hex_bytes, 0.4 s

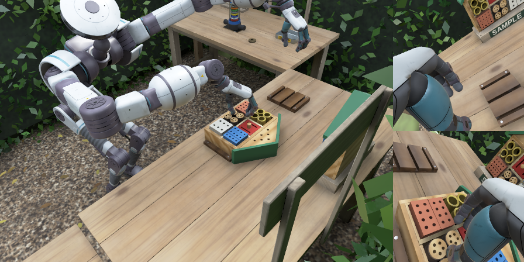R 132 830 1013, 3 100 1, 99 -3 -11, 42, tips 22 27 153, 30 89 154, 6 89 154. L 409 696 1321, 1 100 0, -68 0 73, 51, tips 21 -23 153, 30 -94 155, 6 -94 154. Camera 940, -5 68 73, 100 7 0

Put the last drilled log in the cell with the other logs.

79972C5738048088647AF7FE76F80080188B8017FF888801800800800800800800931800800800800800800800800800
